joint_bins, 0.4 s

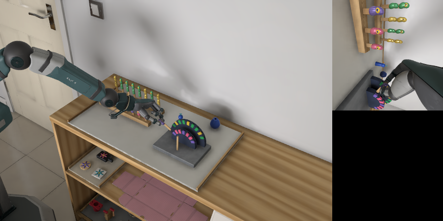R joints -46 56 78 -18 -63, 620 546 95, 80 6 -60, -2 100 7, 1, tips 15 34 124, 16 57 125, 6 43 73. Torso joints 596. Base. Camera 1323 -400 1075, -46 64 -62, 82 58 0

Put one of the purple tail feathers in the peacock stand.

129 131 125 127 127 1 128 128 128 128 128 128 128 128 128 128 128 128 128
